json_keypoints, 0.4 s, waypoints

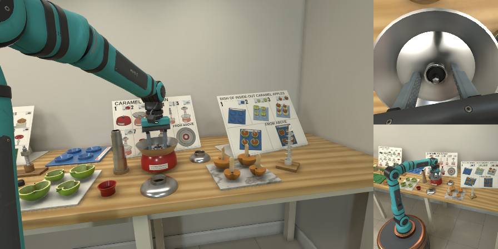R 653 117 85, 0 0 -100, -64 77 0, 52. Base. Camera 34 -339 337, 87 44 -21, 44 -89 -6
{"arm": {"points": [652.7, 117.7, 204.5, 675.9, 89.7, 84.6, 629.4, 145.1, 84.5]}, "base": [0.0, 0.0, 0.000]}

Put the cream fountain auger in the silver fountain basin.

{"arm": {"points": [652.3, 117.0, 235.2, 675.5, 89.2, 115.2, 629.0, 144.6, 115.2]}, "base": [0.1, -0.1, 0.000]}
